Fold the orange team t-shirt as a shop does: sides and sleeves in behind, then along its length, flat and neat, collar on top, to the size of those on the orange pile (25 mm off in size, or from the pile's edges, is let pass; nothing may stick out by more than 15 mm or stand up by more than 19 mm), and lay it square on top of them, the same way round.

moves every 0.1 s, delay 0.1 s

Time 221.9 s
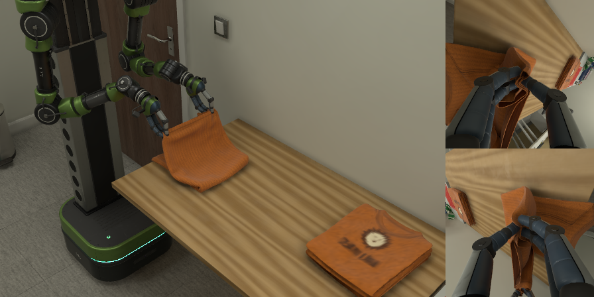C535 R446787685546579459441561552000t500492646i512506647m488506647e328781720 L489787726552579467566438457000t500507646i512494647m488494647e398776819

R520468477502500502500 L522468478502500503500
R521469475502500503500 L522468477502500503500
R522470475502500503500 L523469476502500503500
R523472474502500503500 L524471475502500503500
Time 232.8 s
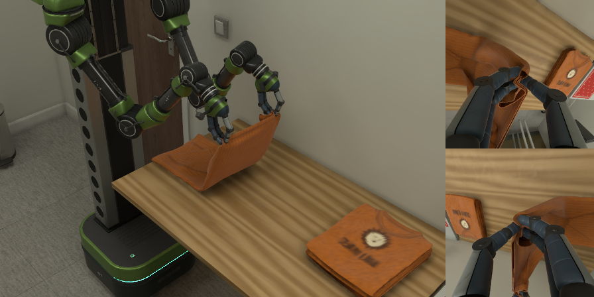C535 R502754622520596482428527564000t500493646i512506647m488506647e419763668 L548754664523596485581473448000t500507646i512494647m488494647e482767726

R515530483503500503500 L515530483502500504500
R514529483503500503500 L515529484502500503500
R513527484503500503500 L514527485502500503500
R513525485503500503500 L513525485502500503500
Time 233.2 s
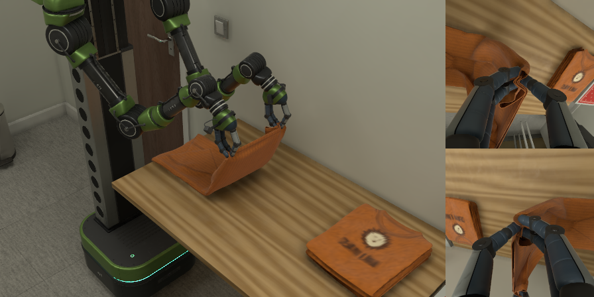C535 R508763616516598485427522565000t500493646i512506647m488506647e421762665 L553763658518598488582478447000t500507646i512494647m488494647e483766725

R512523486 L512523486502500503500
R511521487502500502500 L511521487502500503500
R510519488502500502500 L510519489
R509518489502500502500 L509517490501500502500
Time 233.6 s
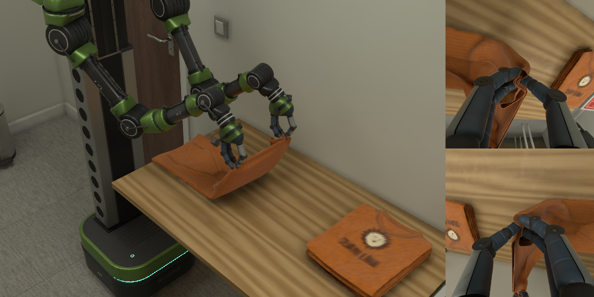C535 R512771611513598488426517565000t500493646i512506647m488506647e422760663 L557771653515599491583483447000t500507646i512494647m488494647e485765723

R507516491 L508516491501500502500
R506513492501500501500 L507513493
R504509495 L504509495
hold
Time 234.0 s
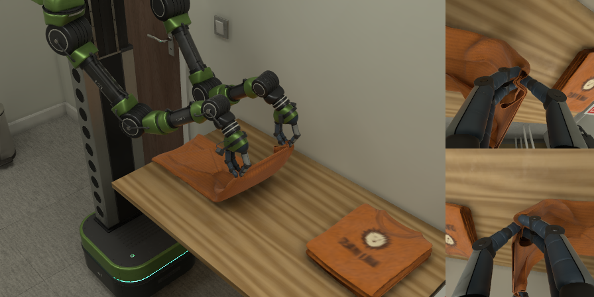C535 R515777608511599490426515565000t500493646i512506647m488506647e424758661 L560777650512599492583486447000t500507646i512494647m488494647e487763722

hold
L499499500500500500500
hold
hold
L499499501
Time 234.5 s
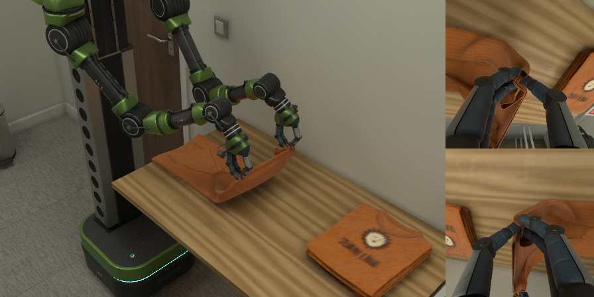C535 R516778607511599491426514565000t500493646i512506647m488506647e424757660 L561778649512599492583486447000t500507646i512494647m488494647e487763721

R498499501 B501500500
R497499502 L498499502 B502500500
R496499503 L496499503 B503500500
R495499504 L495499505 B505500500
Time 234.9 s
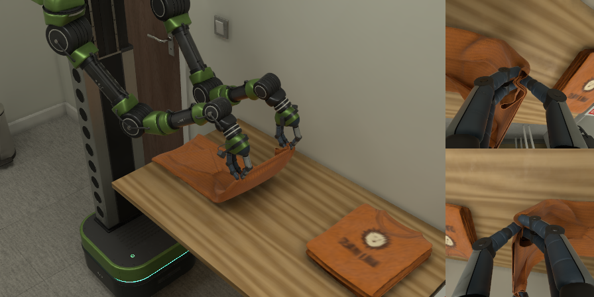C535 R516778607511599490426514565000t500493646i512506647m488506647e424757660 L561778649512599492583486447000t500507646i512494647m488494647e487763721

R493499505 L493499506 B507500500
R492499507 L493499507 B508500500
R491499508 L492499508 B508501500
R490499509 L490499509 B510501500
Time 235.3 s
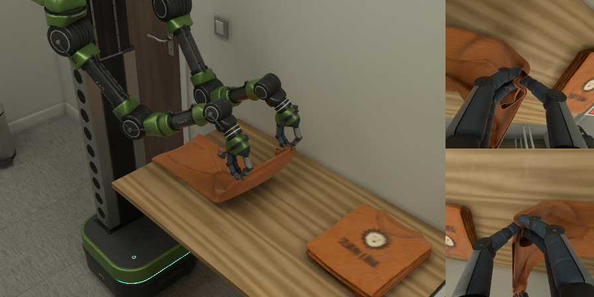C535 R516778607511599491426514565000t500493646i512506647m488506647e425759659 L561778649512599492583486447000t500507646i512494647m488494647e488764720

R489499511 L489499511 B511500500
R488499511 L488499511 B512500501
R487500511 L487499512 B513500500
R486499513 L486499513 B514500500
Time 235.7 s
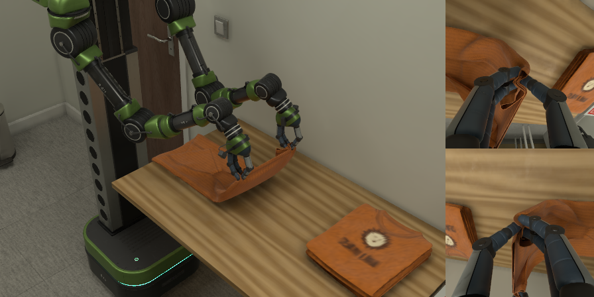C535 R517778607511599490426514565000t500493646i512506647m488506647e426761658 L562778649512599492583486447000t500507646i512494647m488494647e489766719

R485500514 L485499514 B514501500
R484499515 L485499515 B515501500
R484499516 L484499516 B516500500
R484499515 L484500515 B516500501
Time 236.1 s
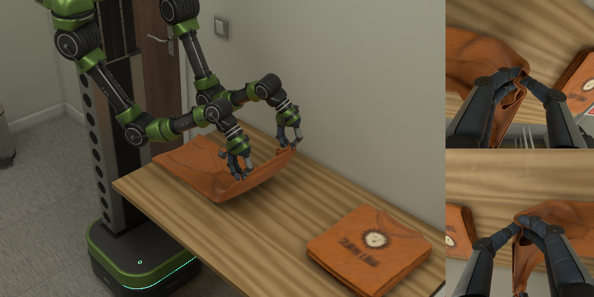C535 R517778606511599490426515565000t500493646i512506647m488506647e427764656 L562778649512599492583486447000t500507646i512494647m488494647e491769718

R483500515 L483500515 B516501501
R483499515 L483499515 B516501500
R483499516 L483499516 B517500500
R483499516 L483499516 B517500500
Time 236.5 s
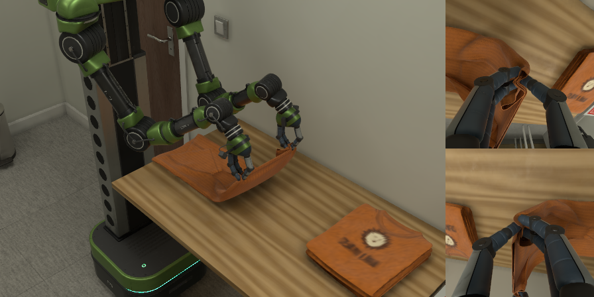C535 R517778606511599490426515565000t500493646i512506647m488506647e428767654 L562778648512599492583486447000t500507646i512494647m488494647e492772717

R483500515 L483499516 B516501500
R483499515 L484499515 B515501500
R483499516 L484499516 B515500500
R484499516 L484499515 B515500500
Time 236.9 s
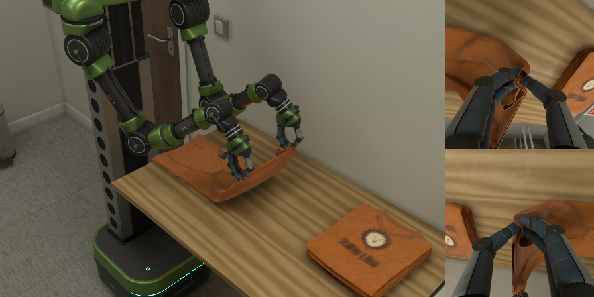C535 R517778606511599490426514565000t500493646i512506647m488506647e429770651 L562778648512599492584486447000t500507646i512494647m488494647e493774716

R485500514 L485499514 B515501500
R486499513 L486499513 B514501500
R487499512 L487500513 B512500500
R488499512 L488499512 B511500501
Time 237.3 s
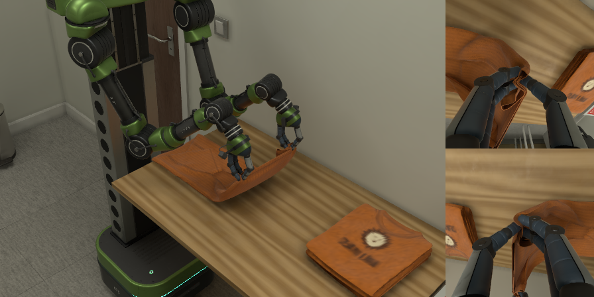C535 R517778606511599491426514565000t500493646i512506647m488506647e430772649 L562778648512599492584486447000t500507646i512494647m488494647e494776715

R488499511 L488499511 B510500501
R489499510 L490498510 B509500500
R490500508 L491500508 B508500500
R492499507 L492499507 B507501500
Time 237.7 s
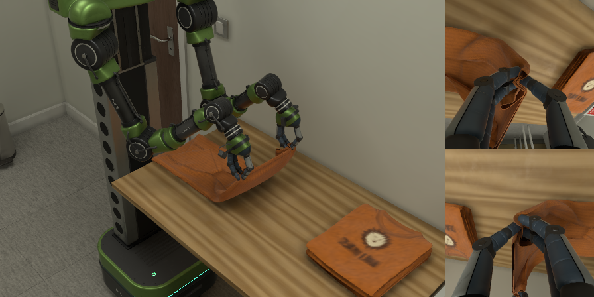C535 R516778607511599490425514565000t500493646i512506647m488506647e430774648 L562778649512599492584486447000t500507646i512494647m488494647e495777714

R493500506 L493499506 B506501500
R494499505 L495499505 B504500500
R496499504 L496499504 B503500500
L496499503
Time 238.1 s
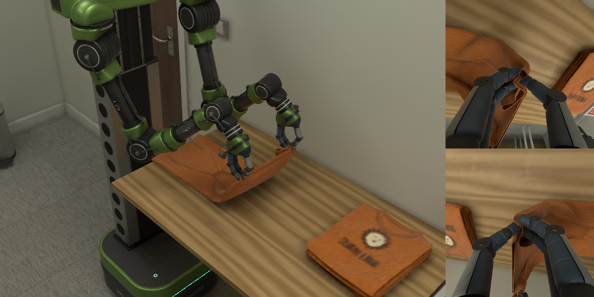C535 R516778607511599491425514565000t500493646i512506647m488506647e430775647 L562778649512599492584486447000t500507646i512494647m488494647e495778714

R498499501
hold
hold
hold
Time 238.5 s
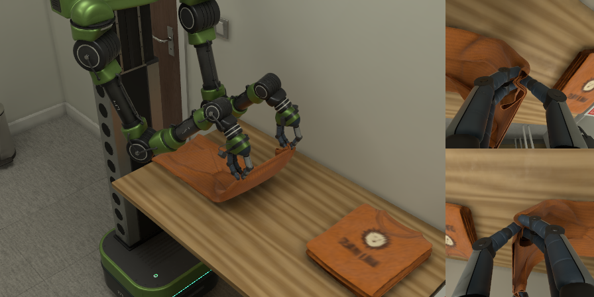C535 R516778607511599491425514565000t500493646i512506647m488506647e430775647 L561778649512599492584486447000t500507646i512494647m488494647e495778715

R501504498501500501500 L501504498
R503509495 L504508495501500501500
R506513492502500502500 L506513492501500502500
R507516490502500502500 L508516490502500503500
R509518489502500503500 L509519489502500503500
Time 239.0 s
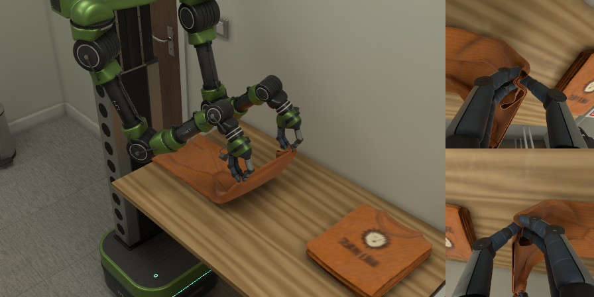C535 R517781606509599492425513565000t500493646i512506647m488506647e431775646 L562781648511599493584487447000t500507646i512494647m488494647e496778714

R509521488502501503500 L510520488502500503500
R510522487503501503500 L511522488502500503500
R511524487503500503500 L512524487502500504500
R512526486503500504500 L512526486502500504500
